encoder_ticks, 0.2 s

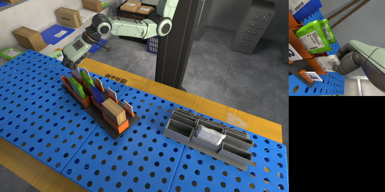R joints 41 10 101 -12 -60 -28, 507 -442 226, -12 -53 -84, 93 -36 10, 8, tips 20 42 148, 31 69 149, 8 69 149, -13 51 68. Torso joints 730. Camera 1048 94 774, -62 -18 -76, -29 96 1
2516,2165,3193,1913,1365,1725,8,20,42,148,31,69,149,8,69,149,-13,51,68,730

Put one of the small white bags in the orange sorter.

2516,2157,3167,1909,1400,1732,0,21,65,140,29,59,145,7,56,144,-13,51,68,730
